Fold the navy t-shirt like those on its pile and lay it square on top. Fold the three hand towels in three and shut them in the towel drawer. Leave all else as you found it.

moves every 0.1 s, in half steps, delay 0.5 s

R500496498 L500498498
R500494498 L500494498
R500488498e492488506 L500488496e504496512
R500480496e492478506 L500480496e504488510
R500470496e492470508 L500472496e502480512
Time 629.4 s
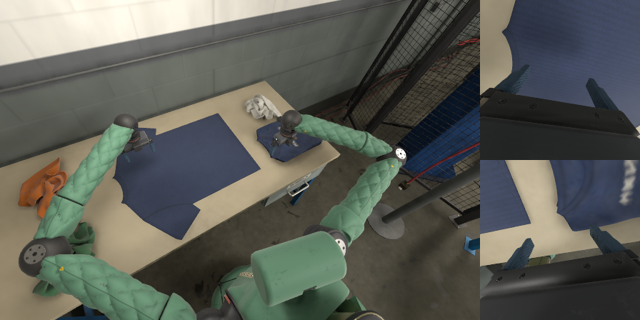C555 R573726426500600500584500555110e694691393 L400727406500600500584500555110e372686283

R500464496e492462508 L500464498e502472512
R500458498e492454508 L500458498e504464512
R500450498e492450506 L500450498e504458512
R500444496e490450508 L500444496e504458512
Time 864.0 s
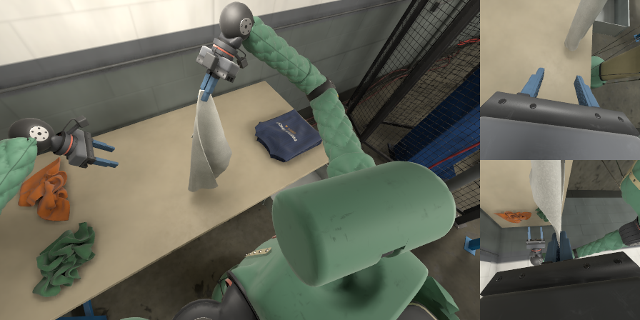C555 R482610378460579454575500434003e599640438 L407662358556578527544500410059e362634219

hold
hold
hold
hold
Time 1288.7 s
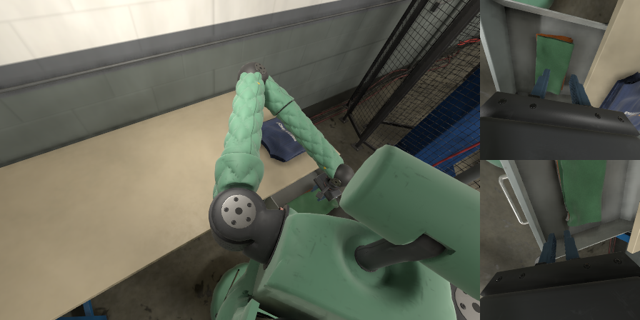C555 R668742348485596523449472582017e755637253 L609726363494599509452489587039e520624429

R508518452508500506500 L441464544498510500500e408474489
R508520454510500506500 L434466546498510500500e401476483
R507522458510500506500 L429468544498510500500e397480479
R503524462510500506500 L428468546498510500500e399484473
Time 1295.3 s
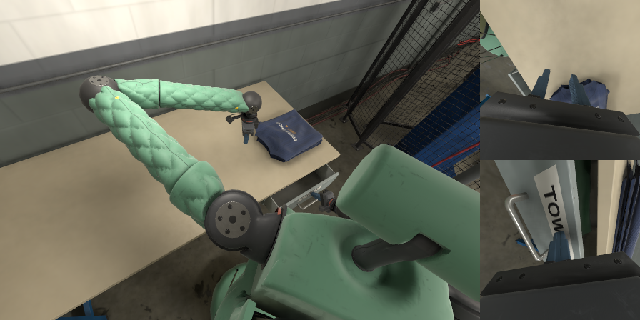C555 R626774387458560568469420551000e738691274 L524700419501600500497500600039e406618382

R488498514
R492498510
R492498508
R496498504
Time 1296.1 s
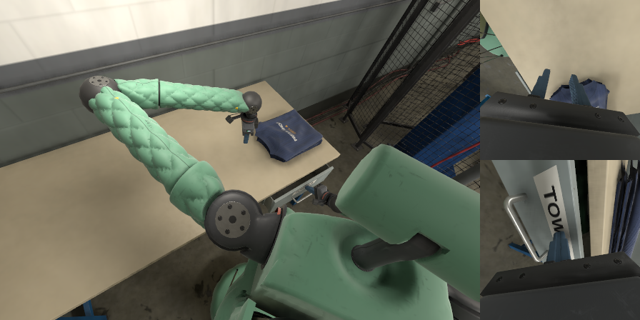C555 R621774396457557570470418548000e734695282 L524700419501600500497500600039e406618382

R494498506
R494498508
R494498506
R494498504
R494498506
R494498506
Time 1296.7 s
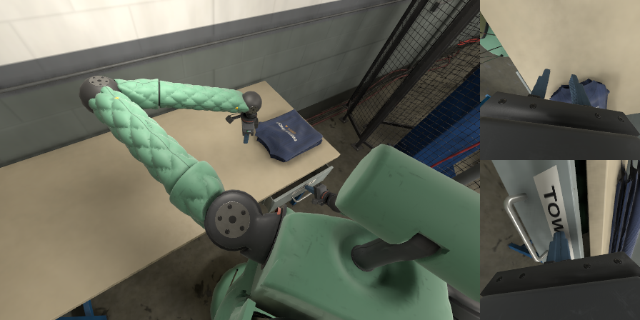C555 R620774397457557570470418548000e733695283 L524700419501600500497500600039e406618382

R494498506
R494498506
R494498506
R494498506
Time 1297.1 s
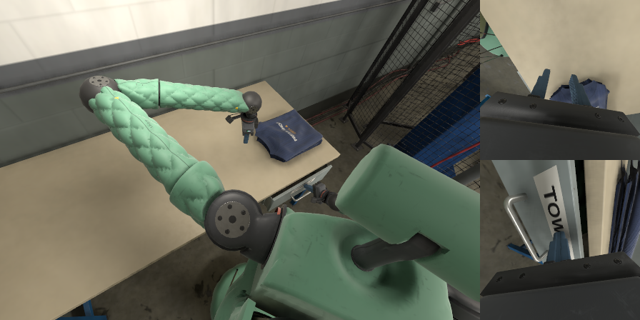C555 R619774399457557570470418548000e732696285 L524700419501600500497500600039e406618382

R494498504
R494498504
R494498504
R494498506
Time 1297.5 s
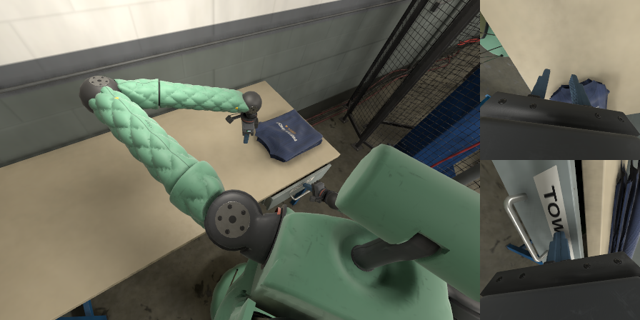C555 R618774401457557570470418548000e732696287 L524700419501600500497500600039e406618382

R494498506
R494498506
R496498504
R496498504
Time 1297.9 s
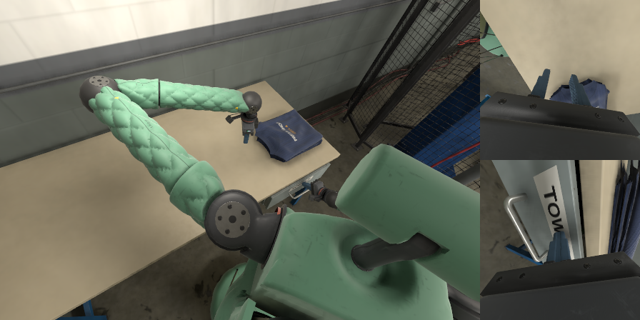C555 R617774402457557570470418548000e731696289 L524700419501600500497500600039e406618382

R498498506
R496496506
R496496506
R496498506
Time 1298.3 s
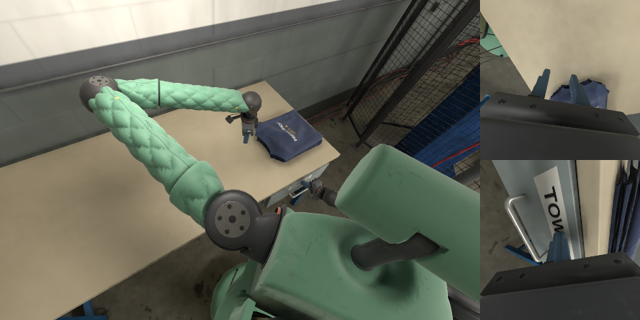C555 R615774404457557570470418548000e730697291 L524700419501600500496500600039e406618382

R498498506
R496498508
R494498512
R500498500
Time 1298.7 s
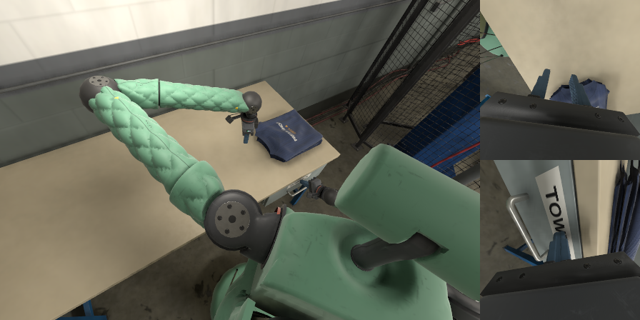C555 R615774406457557570470418548000e729697292 L524700419501600500497500600039e406618382

R502498500
hold
hold
hold
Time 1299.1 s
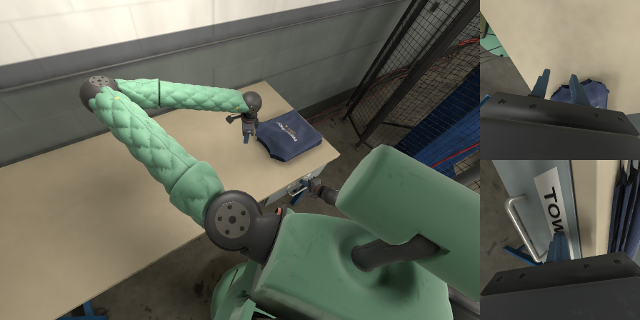C555 R614774406457557570470418548000e729697293 L524700419501600500497500600039e406618382

hold
R504496496
R508494490
R513490480
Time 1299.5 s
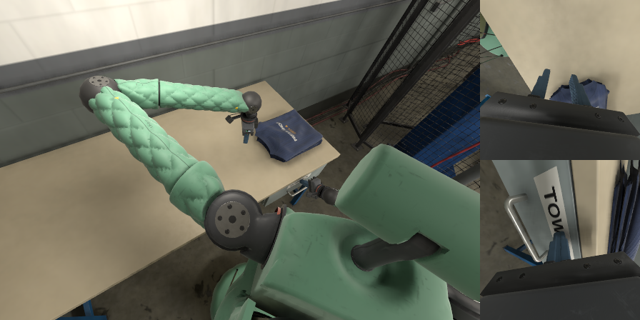C555 R614774406457557570470418548000e729697293 L524700419501600500496500600039e406618382

R519486469
R527478457
R532474451498500500510
R534468447496500498500
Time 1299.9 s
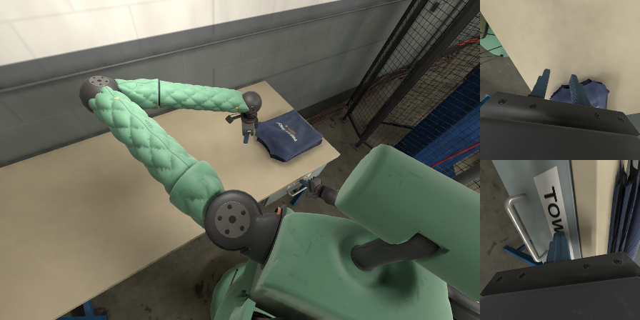C555 R614774406457557570470418548000e729697293 L524700419501600500497500600039e406618382

R538464447496500498524
R540464445494498498500
R540460447494498496514
R538456449494500496500
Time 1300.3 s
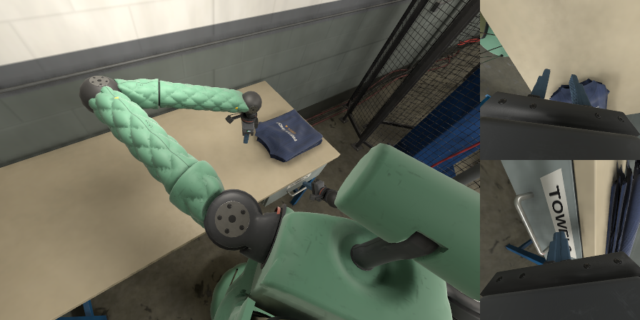C555 R618771400457557570470418548000e733694287 L524700419501600500497500600039e406618382

R540454449494500496512
R540454453494500496500
R541452457494500496508
R533458463
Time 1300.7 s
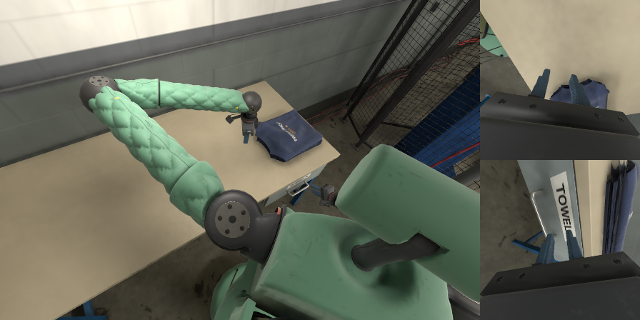C555 R626764389458560568469420551024e740685278 L524700419501600500497500600039e406618382

R525466471496498498500
R517478479
R512484488498500498500
R506492492
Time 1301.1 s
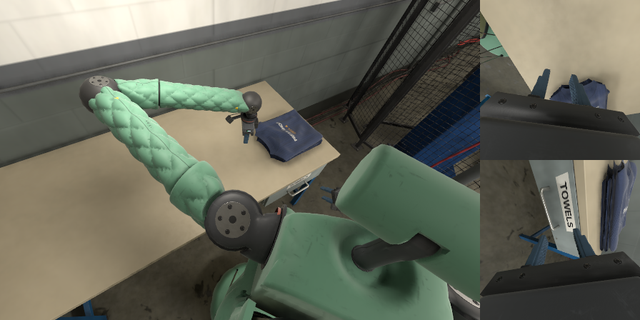C555 R633756380459563566467423554050e747672269 L524700419501600500497500600039e406618382

R502496498500500500503
hold
hold
hold
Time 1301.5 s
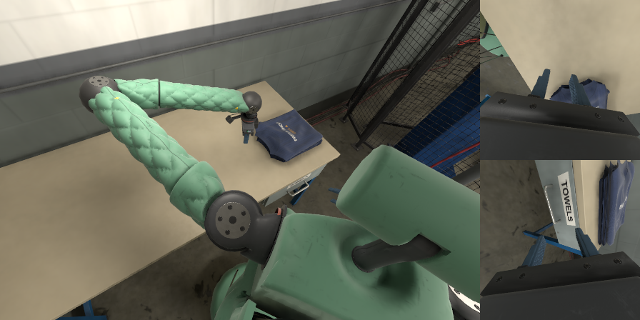C555 R640748373460566563465425556058e751662263 L524700419501600500496500600039e406618382

hold
hold
hold
hold
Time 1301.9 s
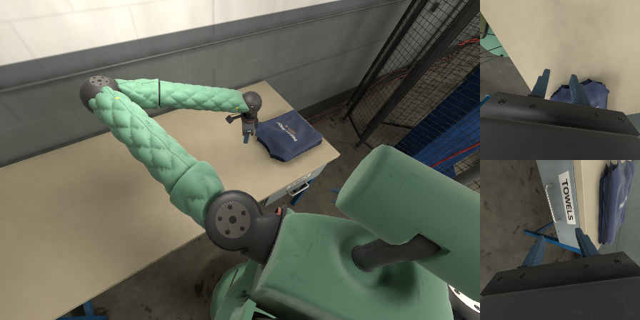C555 R641747372461567563465426557058e751661262 L524700419501600500497500600039e406618382

R502496498
hold
hold
hold
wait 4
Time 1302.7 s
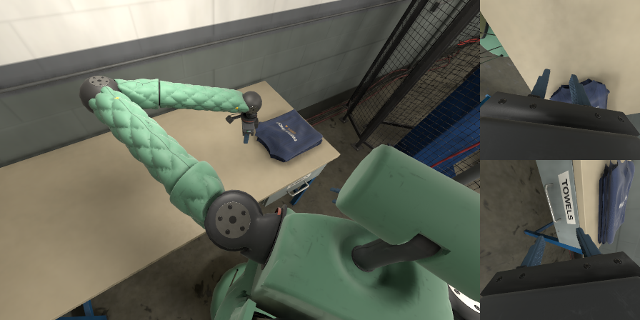C555 R641747372461567563465426557061e751661262 L524700419501600500497500600039e406618382

hold
hold
hold
hold
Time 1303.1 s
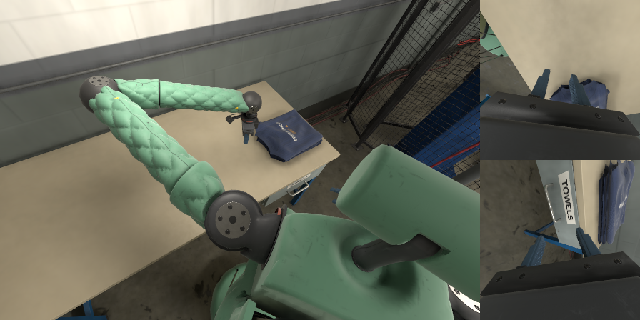C555 R641747372461567563465426557061e751661262 L524700419501600500497500600039e406618382

hold
hold
hold
hold
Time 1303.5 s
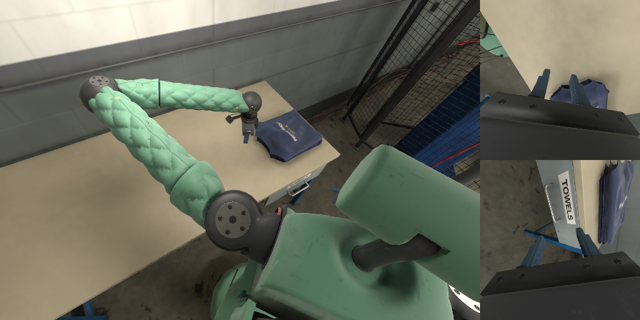C555 R641747372461567563465426557061e751661262 L524700419501600500497500600039e406618382

done
